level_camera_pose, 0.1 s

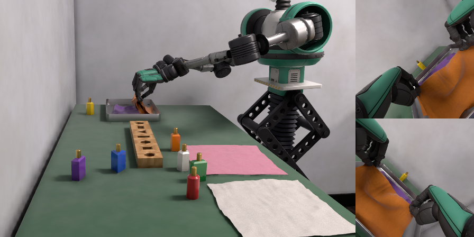R -180 286 1643, -34 94 -11, -86 -35 -38, 0, tips 19 45 121, 22 51 126, 7 47 125, -12 47 121, -28 49 109. L -149 280 1453, -37 93 -4, 93 37 -4, 0, tips 21 -44 121, 22 -55 125, 5 -38 120, -13 -47 122, -28 -49 109. Base. Camera 370, 1 24 97, 100 -5 0
R455571661466594489414465462000t500500500i500500500m500500500r500500500l500500500 L463570613463593496593537496000t500500500i500500500m500500500r500500500l500500500 B500500500

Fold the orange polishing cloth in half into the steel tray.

R451574660466593490415464462000t501525486i496475487m497490494r500501500 L459572613462593496593537496000t499475485i497521490m500501500l500499500
